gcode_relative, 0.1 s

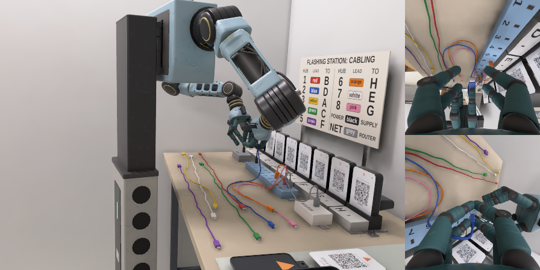R 315 -16 160, 0 76 -65, 2 65 76, 0, tips 19 -2 131, 19 7 133, -19 9 131, -19 -9 131. L 334 44 157, 0 -57 -82, 100 0 0, 39, tips 18 28 131, 19 -28 131, -19 -27 131, -19 27 131. Base. Camera -344 -1075 407, 40 90 -18, 92 -40 3

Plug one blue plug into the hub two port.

T1 G91 G1 X3.6 Y5.4 Z-0.5 A-2.9 B0.1 C-0.5 S0.0
T2 G91 G1 X7.6 Y15.1 Z-2.9 A0.0 B0.0 C0.5 S39.3
